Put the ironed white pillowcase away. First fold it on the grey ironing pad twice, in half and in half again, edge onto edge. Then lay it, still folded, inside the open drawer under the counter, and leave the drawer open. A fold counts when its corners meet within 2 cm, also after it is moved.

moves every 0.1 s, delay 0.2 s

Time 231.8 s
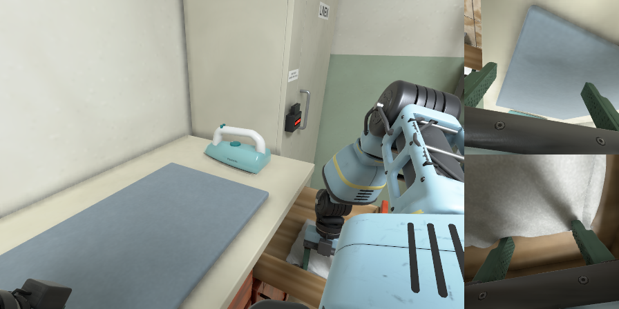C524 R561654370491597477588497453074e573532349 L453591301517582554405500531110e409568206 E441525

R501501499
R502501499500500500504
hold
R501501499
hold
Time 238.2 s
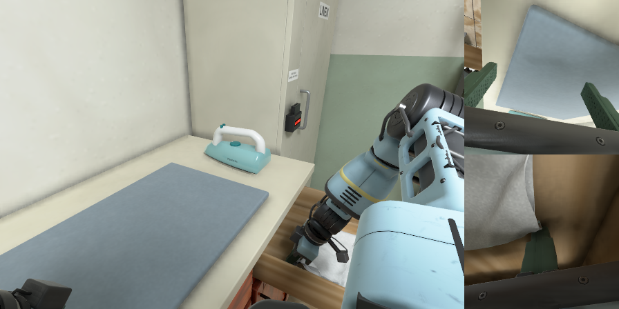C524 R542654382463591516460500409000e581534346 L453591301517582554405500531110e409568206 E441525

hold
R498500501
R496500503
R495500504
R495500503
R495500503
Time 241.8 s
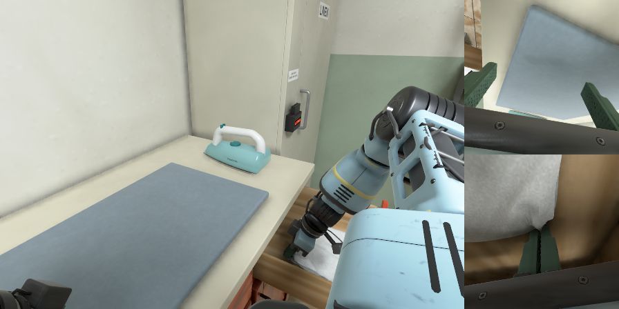C524 R541654389463591516459500409002e577535348 L453591301517582554405500531110e409568206 E441525

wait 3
R501496499
R502492499
R502489499
R503489499
R502489499
R502489499
R502489499
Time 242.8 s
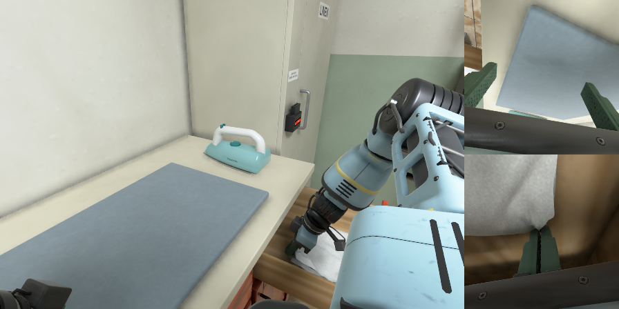C524 R542650388463591516459500409002e577531347 L453591301517582554405500531110e409568206 E441525

R501490499
R501494499
hold
hold
hold
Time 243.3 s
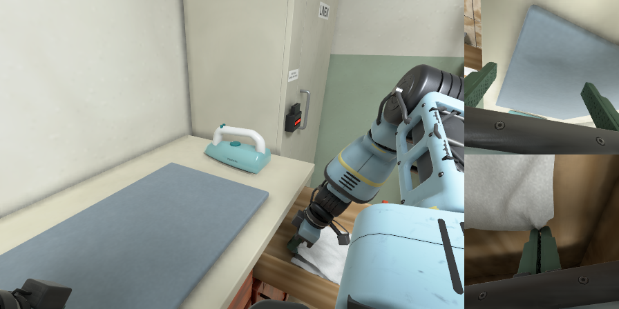C524 R543645388463591516459500409002e577526345 L453591301517582554405500531110e409568206 E441525

R503500498500500498500
R507501496499500496500
R508504495498500496500
R506506495498500496500
R504508497498500497500
R501509499498500497500
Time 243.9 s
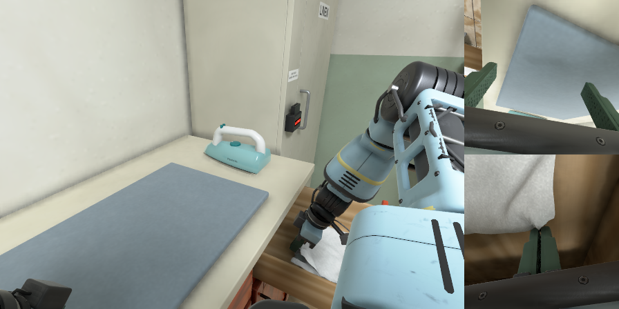C524 R545646387466593515459500409002e575525345 L453591301517582554405500531110e409568206 E441525

R499510500
R499510501499500498500
R500510501499500498500
R500509500499500498500
R499505500
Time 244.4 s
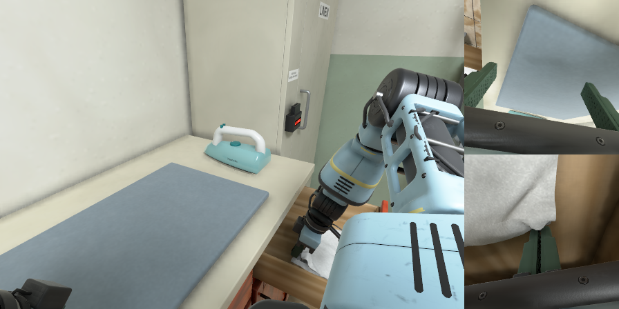C524 R546650386471595513459500409002e571528348 L453591301517582554405500531110e409568206 E441525

hold
hold
hold
R500502500
R500503500500500500510
R500502499500500500506
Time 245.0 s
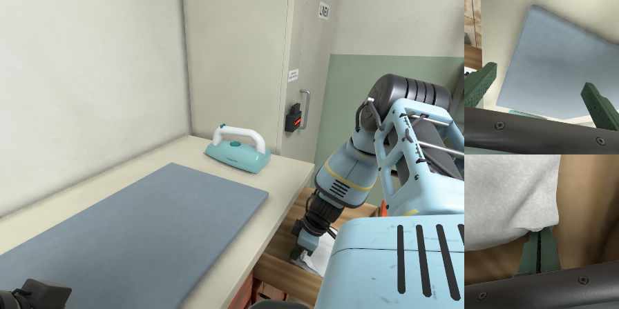C524 R546653386473595512459500409002e569530349 L453591301517582554405500531110e409568206 E441525

R499501498500500500506
R498500497500500500497
R498500497500500500507
R499500498
R500500498
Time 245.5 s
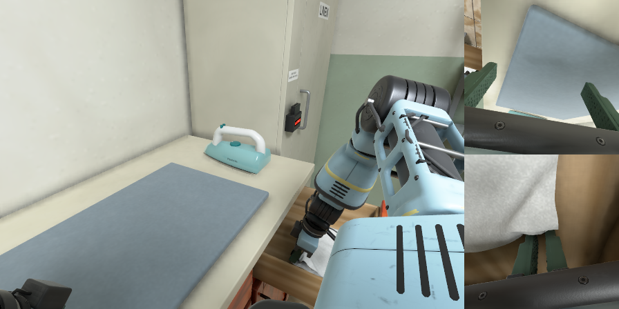C524 R545654385473595512459500409008e569530349 L453591301517582554405500531110e409568206 E441525

R502499497500500499500
R504499497
R506499496499500497500
R508500495497500494500
R509501495497500493500
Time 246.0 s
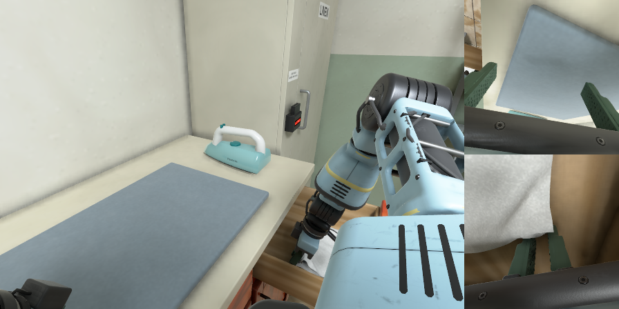C524 R546653384474596512459500409017e569529349 L453591301517582554405500531110e409568206 E441525

R509501494497500493500
R509501494497500494500
R509500494497500494500
R509500495497500494500
R508500495497500494500
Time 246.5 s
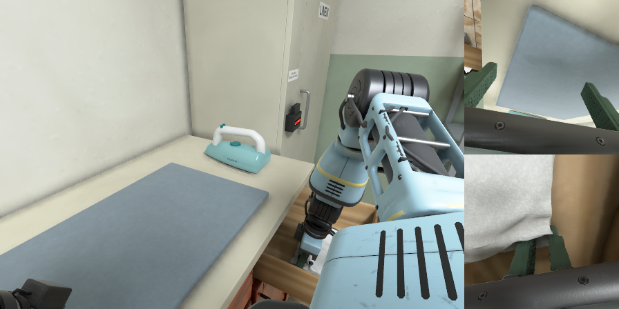C524 R551654381485599507459500409017e560527350 L453591301517582554405500531110e409568206 E441525

R508501495498500495500
R508501495498500496500
R506500496
hold
R500500500500500499500
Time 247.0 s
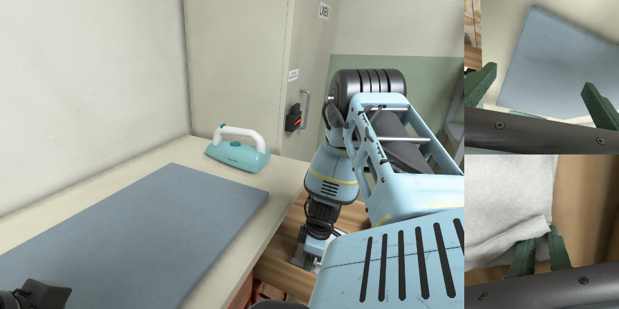C524 R555654378494600503459500409017e553526351 L453591301517582554405500531110e409568206 E441525

hold
hold
hold
R500499500500500500504
R499497501500500500508
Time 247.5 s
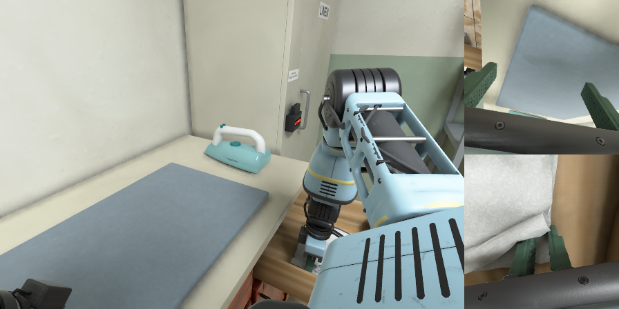C524 R556654378496600502459500409017e552526351 L453591301517582554405500531110e409568206 E441525

R498494501
R499491500500500500503
R499486500
R499482501500499500503
R500483500500498500500
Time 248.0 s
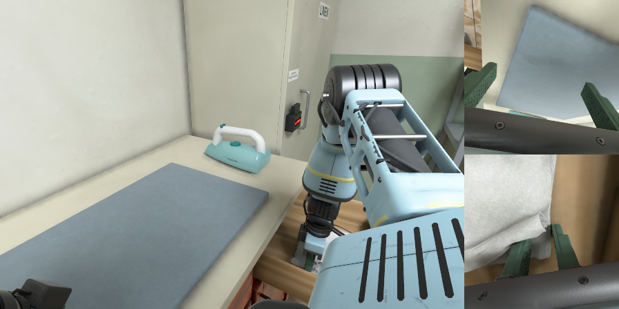C524 R556651378496600502459500409028e551524351 L453591301517582554405500531110e409568206 E441525

R500486498500496501503
R501491498500491501500
R500496499499485501503
R501499499499482500500
R501500499500482500503
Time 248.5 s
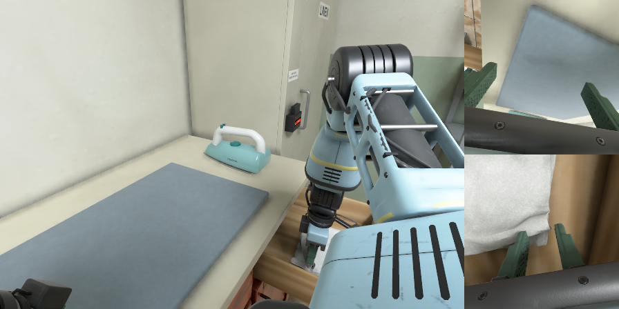C524 R555644378495600502466500406034e551517347 L453591301517582554405500531110e409568206 E441525

R501500498500483501500e512500498
R500499498500483501504
R501499498499483501500
R501499498499482501503
R501500498500482501500
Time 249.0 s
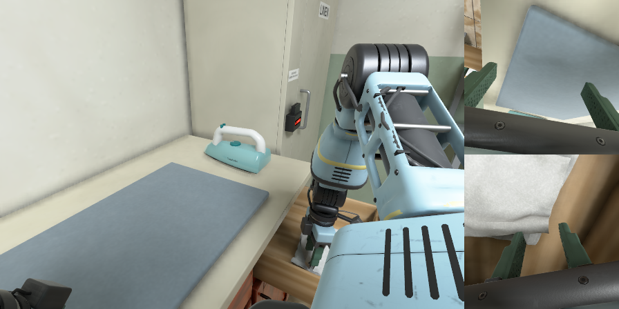C524 R556643377493600499499499400044e556517347 L453591301517582554405500531110e409568206 E441525

R501500499500483500503
R501500498500483500500
R501500498500483501503
R501500498499483501500
R501500498499483501503
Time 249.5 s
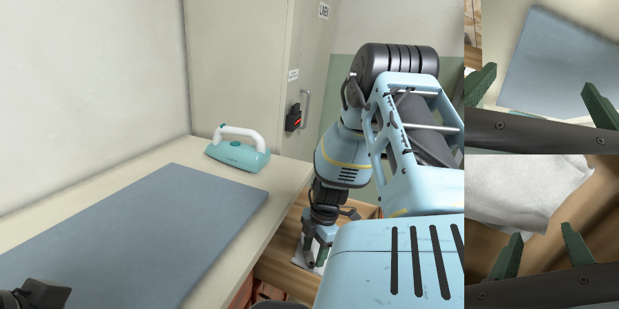C524 R556643376493600496531499405050e559517346 L453591301517582554405500531110e409568206 E441525

R501499498500483501500
R501499498500482501504
R501500498500482500500
R501500498500483500503
R501500498499483501500
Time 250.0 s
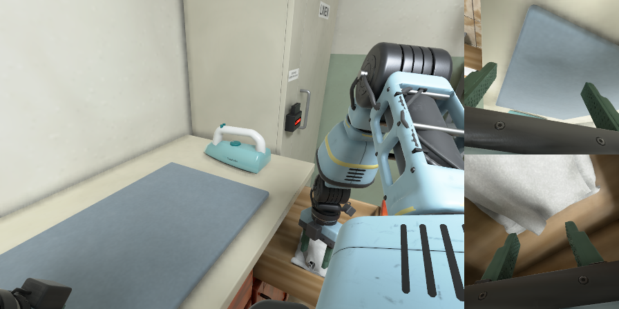C524 R557642375492599493560499420060e563518346 L453591301517582554405500531110e409568206 E441525

R501500498499483501503
R502500498500483501500
R501499498500484501500
R501500498500490500500
hold
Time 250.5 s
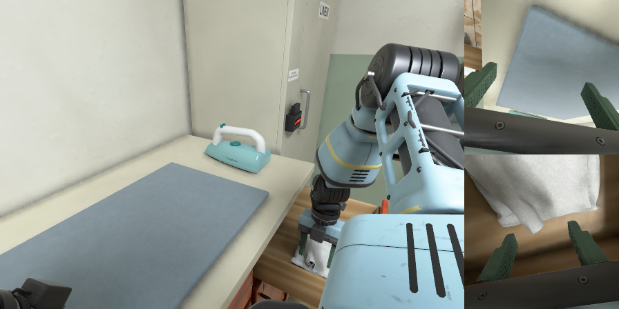C524 R557642374493599491583500444066e565518345 L453591301517582554405500531110e409568206 E441525

R500500500
hold
R500500501500499500491
R499503504502495499500
R498505508505491498490
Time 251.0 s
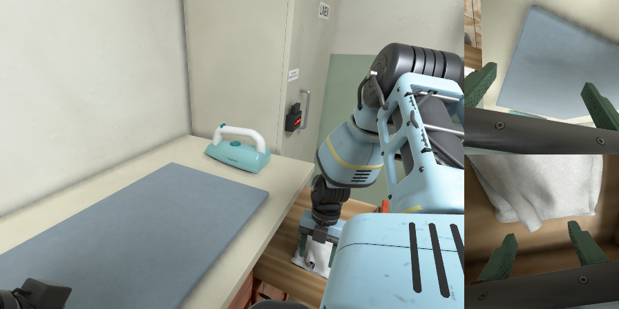C524 R557642373494599490588500452065e566518345 L453591301517582554405500531110e409568206 E441525

R497506510507489497500
R497506510506489497500
R498508507504492498500
R500510505503496499500
R500512502
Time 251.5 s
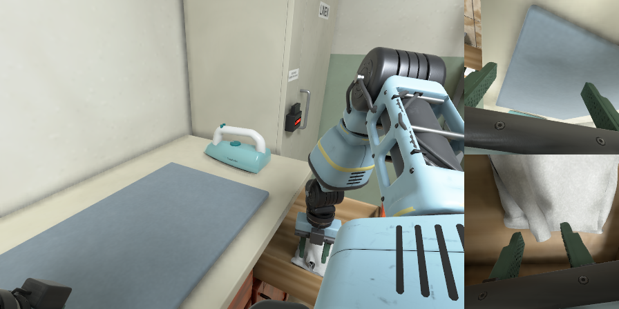C524 R556645378499600498594500467048e562519347 L453591301517582554405500531110e409568206 E441525

R500513500500500500497
R500513500500500500497
R501512500500500500491
R500507500
R501502500500500500489
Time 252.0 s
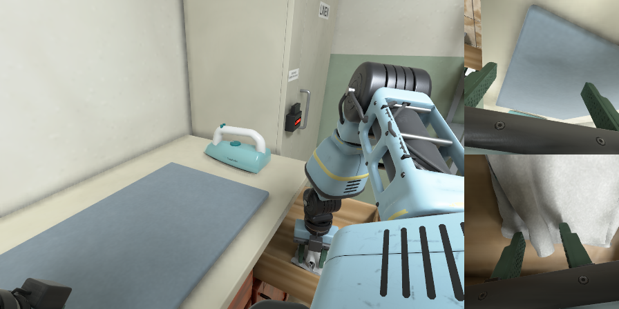C524 R556652378500600500595500469038e560524349 L453591301517582554405500531110e409568206 E441525

hold
R502500499500500500490
R502500499
R502500499500500500493
hold
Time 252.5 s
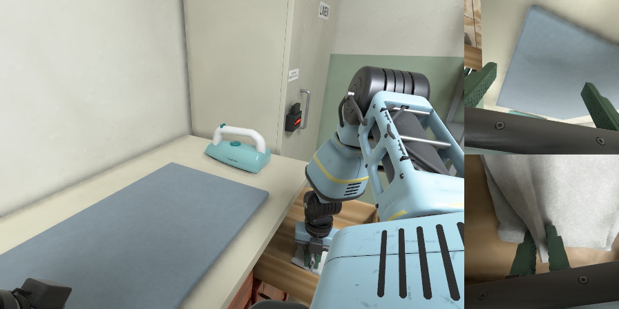C524 R557653378500600500595500469015e561526350 L453591301517582554405500531110e409568206 E441525

R501500499500500500497
R501500500
hold
hold
hold
R500500500500500500490
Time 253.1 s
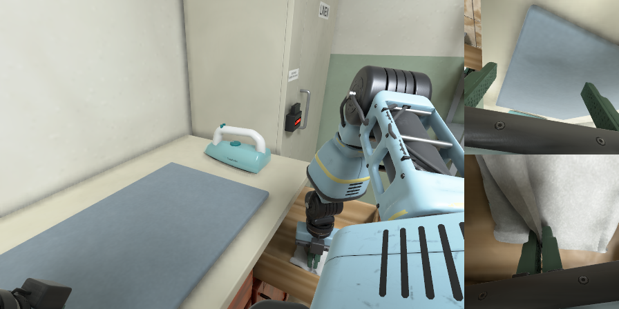C524 R558653378500600500595500469004e561526350 L453591301517582554405500531110e409568206 E441525

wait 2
R502496499499502497500
R504491498498504493500
R505489498497505492500
R506489497497505492500
R507490497496505491500
R507491497496504490500
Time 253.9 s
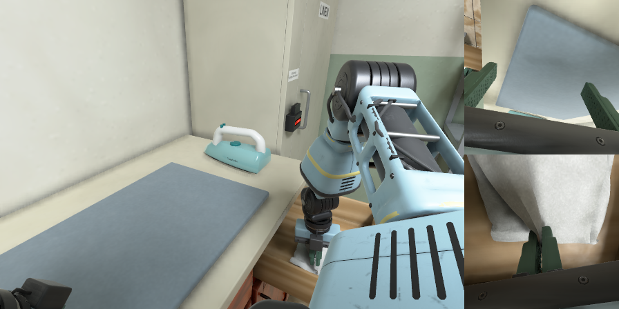C524 R560649377509600497593491464004e555523350 L453591301517582554405500531110e409568206 E441525

R507494497495504489500
R507497496494505488500
R507499495493505487500
R507499495494504487500
R504499497496502492500
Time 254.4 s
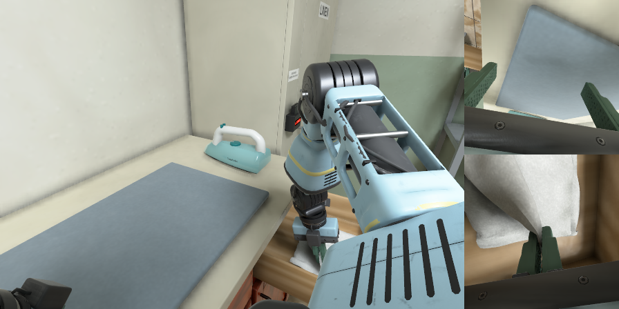C524 R563646375528595486585469458004e542523350 L453591301517582554405500531110e409568206 E441525

hold
hold
hold
hold
Re505498500
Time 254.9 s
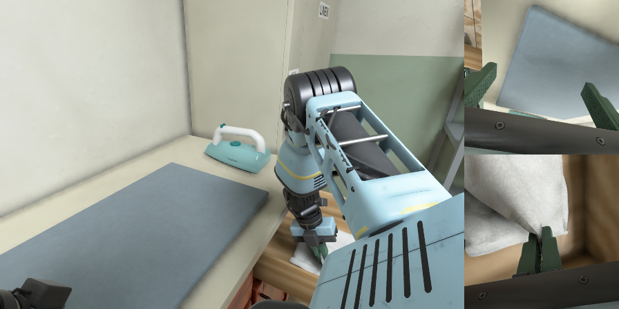C524 R565646374536591481581459458004e535526351 L453591301517582554405500531110e409568206 E441525

R501500500e511499501
R501500500e519498501
Re522498500
Re523499500
R501500500500500499500e524501500
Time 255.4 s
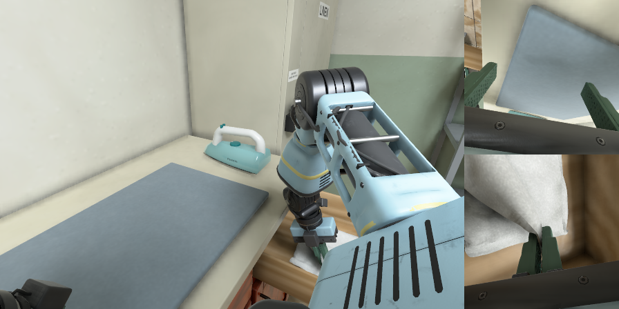C524 R565646374536591481581460458004e540526352 L453592301517582554405500531110e409568206 E441525

Re524500499
Re526503499
Re527504498
R501500500e528506498
Re528507497
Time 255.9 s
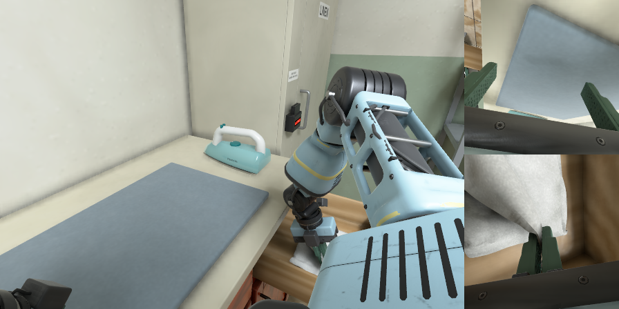C524 R565646374536591481581459458004e553526351 L453591301517582554405500531110e409568206 E441525

R501500500500501499500e526509497
R501500500500501499500e526510496
Re526510495
Re525512495
R501501499e523514495
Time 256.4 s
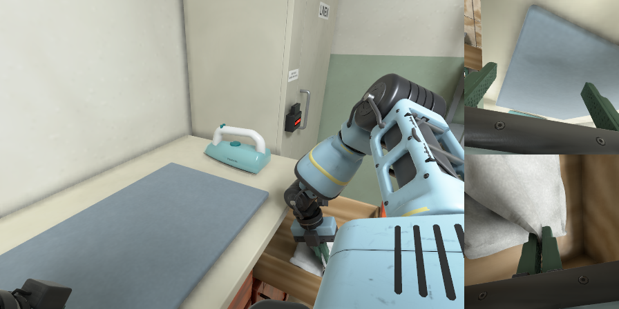C524 R565646375536591481581459457004e568531350 L453591301517582554405500531110e409568206 E441525

Re520513495
Re518513495
R501499500e516512495
Re515512495
Re512511496
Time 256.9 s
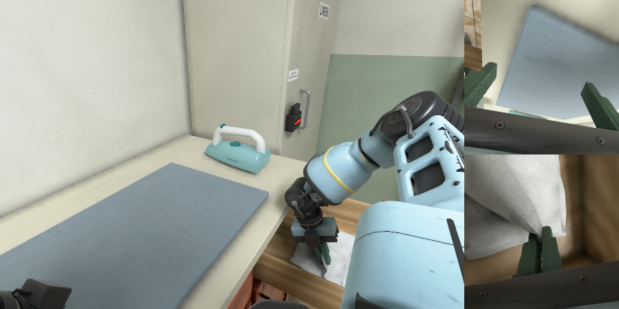C524 R565646374536591481581459458004e580537347 L453591301517582554405500531110e409568206 E441525

Re511510496
R500501499
hold
hold
hold
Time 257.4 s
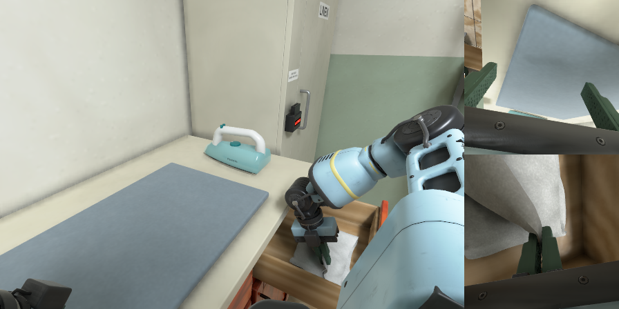C524 R565646374536591481581459458004e585543345 L453591301517582554405500531110e408568206 E441525

hold
R502495502499501498500
R504490504497502495500
R504488505497502494500
R504488505497501494500
R505487505497501494500
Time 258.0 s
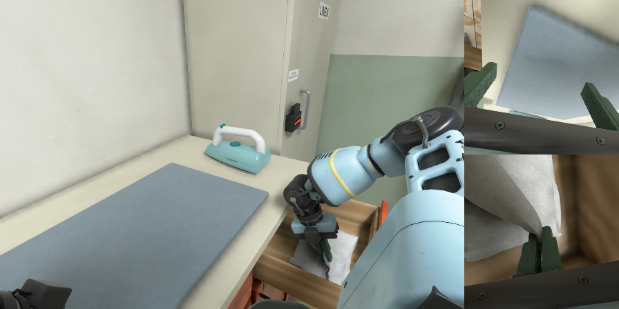C524 R566643376540589478578455458004e585543346 L453592301517582554405500531110e409568206 E441525

R505488504496501493500
R504488504496501493500
R504489504497501494500
R503492503
R501497501499500499500
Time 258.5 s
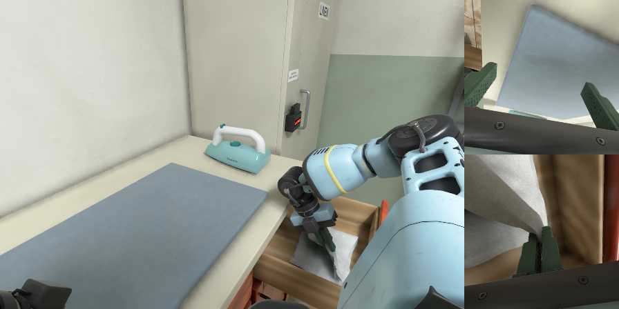C524 R568637378549583472572444459004e584547347 L453592301517582554405500531110e409568206 E441525

hold
hold
hold
hold
hold
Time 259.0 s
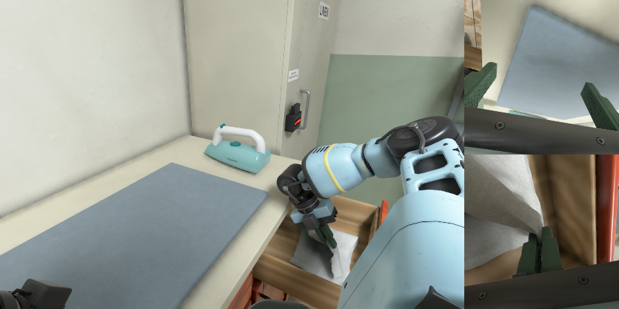C524 R569635379551581471571442460004e584547347 L453592301517582554405500531110e409568206 E441525

hold
R502500497499500499500
R505499493499501497500
R507499491499501497500
R507499492498501497500
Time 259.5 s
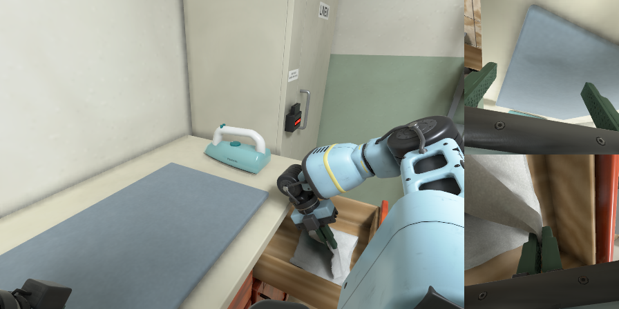C524 R569635378551581471570441460004e584547347 L453592301517582554405500531110e409568206 E441525

R507498492498501497500
R507498492498501497500
R507498492498501497500
R506499492498501497500
R503500495499500498500
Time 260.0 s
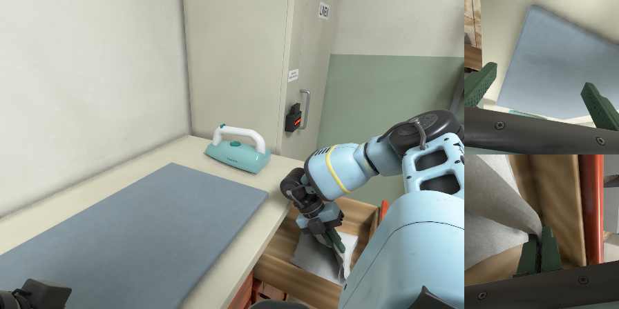C524 R573635373555577468566436461004e584545346 L453592301517582554405500531110e409568206 E441525

R501500499
hold
hold
hold
hold
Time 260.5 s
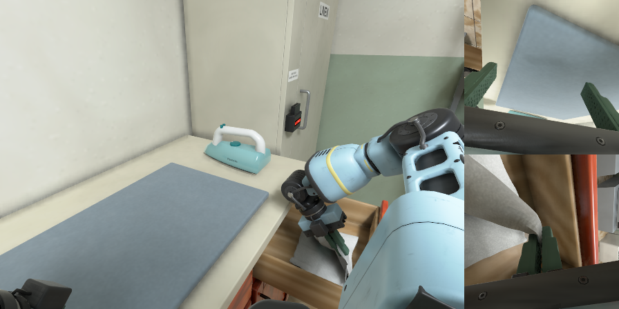C524 R574634372557575467565434462004e584544346 L453592301517582554405500531110e409568206 E441525

hold
R500503499
R500505499501500501500
R501506499502500502500
R500506500502500503500
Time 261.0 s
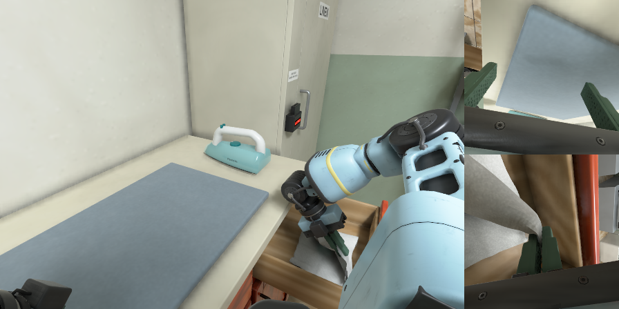C524 R574635372556576467565434462004e584544346 L453592301517582554405500531110e409568206 E441525

R496510501503499506500
R493512502505498509500
R493511502505497509500
R493508503504498507500
R494507503504498506500
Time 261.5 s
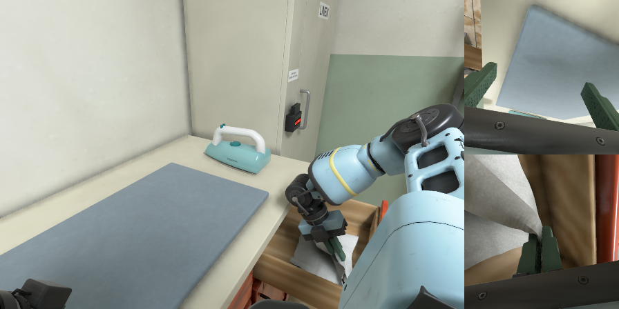C524 R573640372548583473572444459004e585542346 L453592301517582554405500531110e409568206 E441525

R495506503503498506500
R497504501502499504500
hold
hold
hold
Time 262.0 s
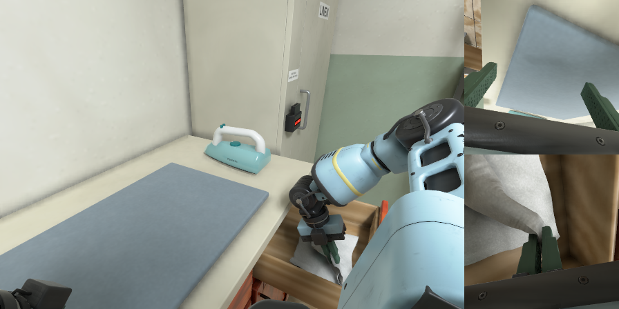C524 R570643373541589478578454458004e585540345 L453592301517582554405500531110e409568206 E441525

R498503502501498502500
R495506503503497505500
R494507503503497506500
R495506504503498506500
R495507504503497507500
R495507503504497507500
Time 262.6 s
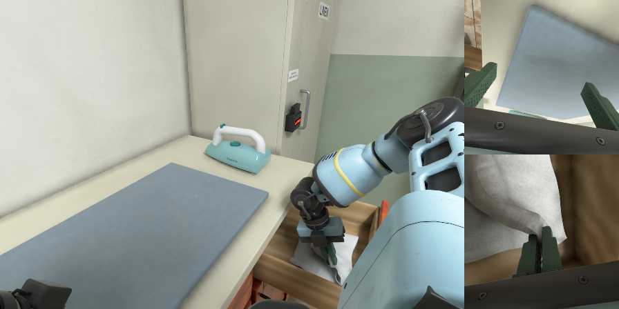C524 R568645374536591482582459460004e586539345 L453592301517582554405500531110e409568206 E441525

R495507503504497507500
R495507503503496508500
R496507503503496508500
R497506502503497507500
R496505502503497507500
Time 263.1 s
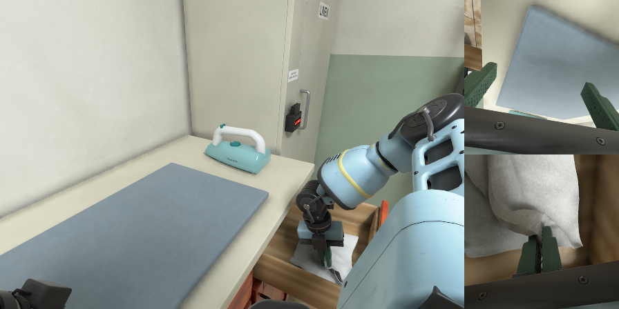C524 R566649376525596489589473463004e587538344 L453592301517582554405500531110e409568206 E441525

R496505502503497507500
hold
hold
hold
R498501498500499500500
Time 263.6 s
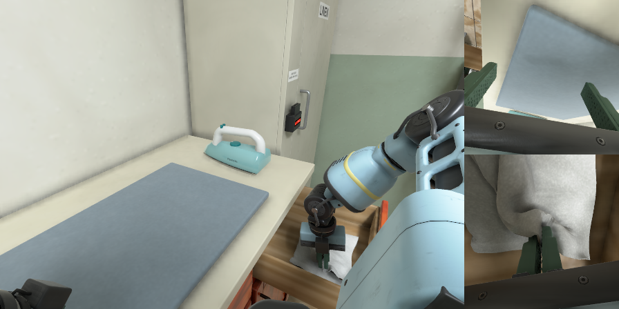C524 R564651376514599495593485466004e587536343 L453592301517582554405500531110e409568206 E441525

R497501496500498500500
R496501495
R496500495500499501500
R496500495e503500498
R497500495500498500500
